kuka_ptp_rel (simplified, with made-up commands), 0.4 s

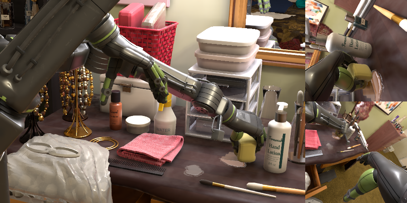R joints 138 5 -102 114 -84 76 -73, 354 67 1113, 0 0 -100, 100 0 0, 96, tips 15 -12 123, 21 106 124, 4 106 125, -13 107 122, -28 104 102. L joints 90 20 -122 50 58 -30 33, 745 232 879, 29 39 -87, -91 40 -12, 29, tips 16 -20 125, 21 -64 126, 4 -64 125, -13 -59 122, -28 -60 109. Torso joints 412. Camera 97 -798 1410, 31 89 -32, 95 -32 2

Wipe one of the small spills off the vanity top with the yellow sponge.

R: PTP_REL {A1 0.05, A2 -0.04, A3 0.06, A4 0.03, A5 0.04, A6 0.04, A7 0.07}
L: PTP_REL {A1 1.45, A2 3.31, A3 -0.42, A4 6.94, A5 -2.15, A6 -3.03, A7 1.82}
L: GRIP(12.5)
L: SET_middle({middle_x -0.1, middle_y 1.2, middle_z 0.0})
L: SET_ring({ring_x -0.2, ring_y 1.0, ring_z 0.2})
